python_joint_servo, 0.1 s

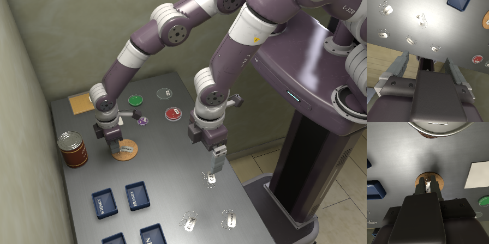R joints 2 78 21 38 0 43 0, 578 -212 857, 0 0 -100, -4 -100 0, 16. L joints -19 28 20 107 0 26 19, 408 72 1054, 0 0 -100, 0 -100 0, 94. Torso joints 861. Camera 712 522 1764, -31 -59 -74, -89 46 1
right.servo_j([0.042, 1.367, 0.365, 0.663, -0.006, 0.746, -0.002])
right.gripper.move(0.016)
left.servo_j([-0.327, 0.489, 0.341, 1.860, -0.002, 0.453, 0.328])
left.gripper.move(0.094)
torso.move(0.861)

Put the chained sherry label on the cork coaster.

right.servo_j([0.041, 1.264, 0.398, 0.730, -0.006, 0.750, -0.002])
left.servo_j([-0.327, 0.488, 0.341, 1.861, -0.002, 0.452, 0.328])
